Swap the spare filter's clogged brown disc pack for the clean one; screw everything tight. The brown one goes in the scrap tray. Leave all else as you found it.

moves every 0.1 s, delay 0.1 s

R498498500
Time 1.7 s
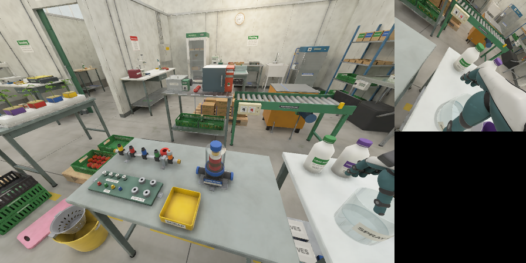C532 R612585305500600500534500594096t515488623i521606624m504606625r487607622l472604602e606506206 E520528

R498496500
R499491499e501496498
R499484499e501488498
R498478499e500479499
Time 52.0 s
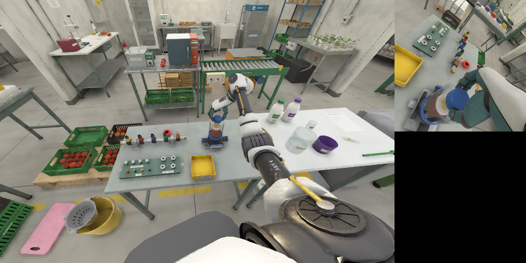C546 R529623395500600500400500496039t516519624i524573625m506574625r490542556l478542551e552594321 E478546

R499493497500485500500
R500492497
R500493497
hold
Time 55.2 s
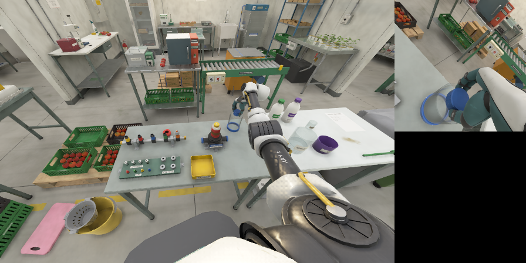C546 R566637424499600499465500594039t516519624i524573625m506574625r490543555l478542551e556583325 E478546

R499513497
hold
R498499496
hold
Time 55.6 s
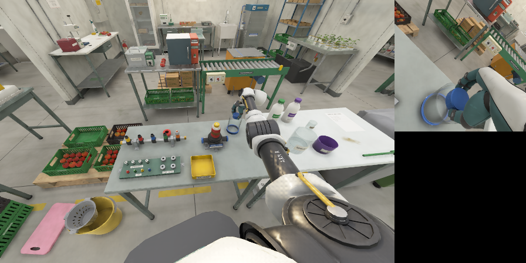C546 R567642424500600500468500595039t517519624i524573625m506574625r490543555l478542551e554583326 E478546

hold
Rt502537487m500482494
R499498497500499500500t501519496i498490498m500491498
R499498497500498500500t500499500i500501500m500500501
R499497497500498500500t500498500i500503500m500502500
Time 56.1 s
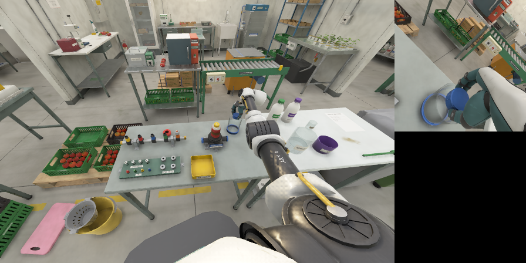C546 R566642425500600500468500595040t517519624i524573625m506574625r490543555l478542551e554583326 E478546

R499496497t500497500i500504500m500504500
R500489497t499496500i500506500m500506499r500499502l500499502
R499479497500502500500t498497500i500503500r500499503l500499503
R497472494500506500500t498499500i500501500m500501500r500498507l501498506
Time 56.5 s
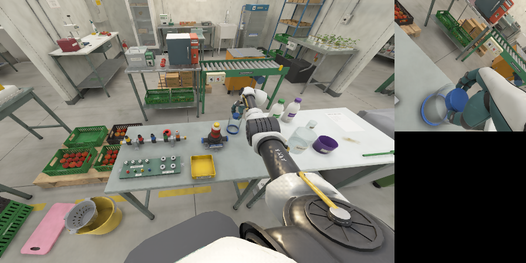C546 R566641425500600500466500594048t517515624i524578625m506578626r490542556l478542551e554581326 E478546

R492471491500510500500t499501500i500499500r500500505l500499504
R485475485500513500500t499502500m500498500r500499503
R477479481500515500500r500500502l500500502
R472482477500516500500r500500502
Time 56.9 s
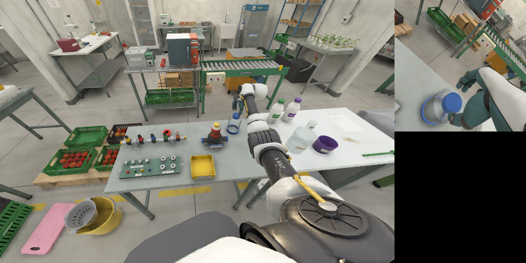C546 R564631422500600500478500598050t515514624i524579625m506579625r490541562l478540556e557592320 E478546

R468482474500518500500r500500502
R464484471500520500500r500500502l501500501
R463486470500520500500l501500501
R463488470500520500500r500500502
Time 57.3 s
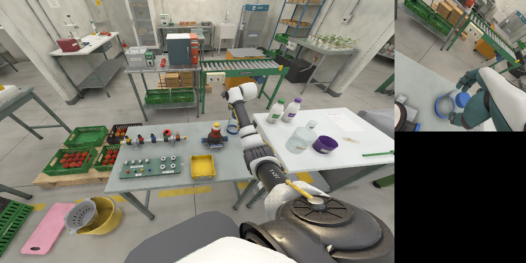C546 R551625412500600500503500600048t515515624i524579625m506578625r490541564l478540558e554605313 E478546

R463489470499520500500l500499501
R462492470499520500500
R464496472499518500500
R472501478499514500500
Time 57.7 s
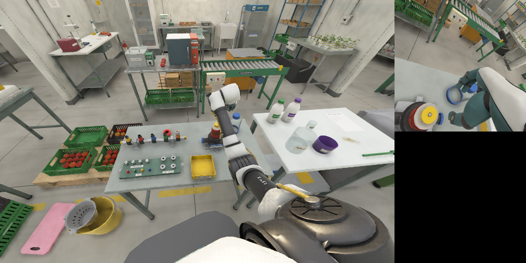C546 R537621400500600501531500595048t515515624i524579625m506578625r490541566l478539559e540612308 E478546

R483507487
R493509494500502500500
R498506497
hold
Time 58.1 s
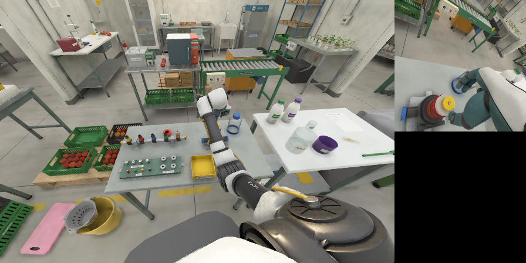C546 R530623395500600500543500590048t515515624i524579625m506578625r490541566l478539559e531615304 E478546

hold
hold
hold
R499501499500503500500t500505500i500495500m500495500
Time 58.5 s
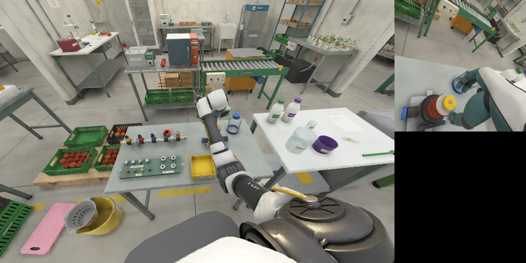C546 R529624394500600500543500590048t515515624i524579625m506578625r490541566l478539559e531615303 E478546

R499505499500506500500i500497500m500498500r500500499
R500511499500510500500t501518497i499492499m500492498r500500497l501501498
R500516498500514500500t500505500i500497500m500497500r500499500l501500500
R499516498500514499500t501516496i499491498m500491498r500500498l501500499
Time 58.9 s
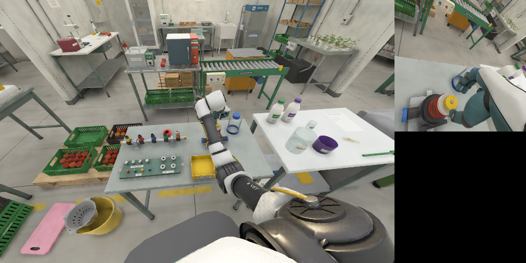C546 R529627394500600500550500587037t515522624i524574625m506574625r490541565l478539559e529616303 E478546

R499513499500512499500t500492501i500502500m500502501r500500502l500500501
R499508499500509500500r500500501l500500501
R500507499500506500500t500489502
hold
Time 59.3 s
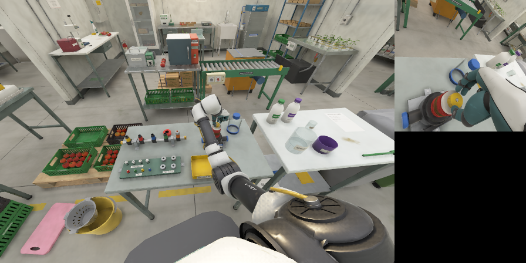C546 R529632395500600500564500577033t515524624i523572625m506572625r490540566l479539559e527616303 E478546

Rt500499500
hold
Rt500501500
R499498498
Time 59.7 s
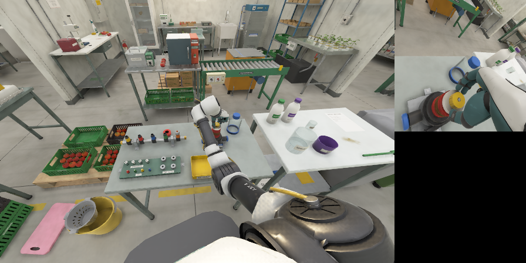C546 R529634394500600500566500575039t515519624i523574625m506574625r490540566l479539560e526616302 E478546

Rt500505500i500497500m500495500
hold
R500498499500499500500t500505500i500496500
R500498499500498500500t500504500i500497500m500495500
